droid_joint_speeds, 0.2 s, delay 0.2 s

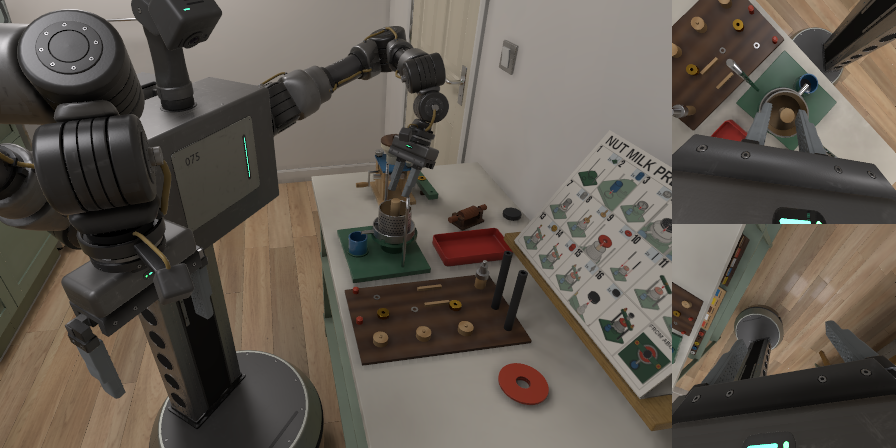R joints -17 142 34 109 -76 48 139, 421 -387 399, 0 0 -100, 0 -100 0, 110. L joints 126 70 -118 125 -71 33 -139, 372 348 202, -13 -41 -90, -95 31 0, 34. Torso joints 698. Base. Camera 752 -565 768, -44 70 -56, 86 52 -2

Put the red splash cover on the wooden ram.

[0.01, 0.00, 0.01, 0.03, 0.01, -0.01, 0.03, 0.00, 0.26, -0.67, -0.15, -0.10, -0.04, -0.19, 1.02, 0.58, 0.004, 0.000, 0.000, 0.00]
